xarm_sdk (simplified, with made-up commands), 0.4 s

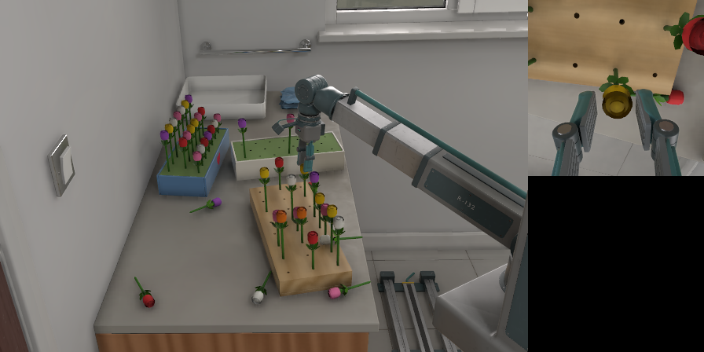R 700 211 161, 1 8 -100, 99 -17 0, 34. Base. Camera -567 1048 983, 76 -42 -49, -50 -87 -3
arm.set_servo_cartesian([699.9, 210.9, 160.9, 180.0, -4.9, 80.2])
arm.set_gripper_position(300)
base.move(0.0, 0.0, 0.0)

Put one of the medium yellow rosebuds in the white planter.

arm.set_servo_cartesian([700.1, 210.9, 149.4, 179.9, -4.9, 80.2])
